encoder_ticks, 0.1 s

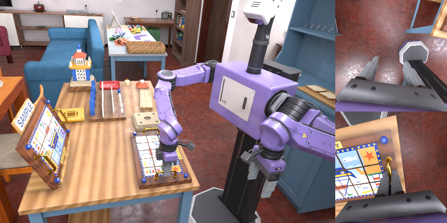R joints 89 3 81 72 -59 -97 115, 504 70 60, 0 0 -100, 27 96 0, 9. L joints 129 98 66 134 -35 -132 -110, 340 364 192, 0 0 -100, -27 -96 0, 67. Torso joints 717. Base. Camera 891 688 733, -45 -75 -48, -87 48 6
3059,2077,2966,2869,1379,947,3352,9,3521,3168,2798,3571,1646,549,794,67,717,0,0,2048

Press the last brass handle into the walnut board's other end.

3043,2073,2964,2860,1361,956,3347,0,3520,3168,2796,3571,1643,551,792,67,718,0,0,2048
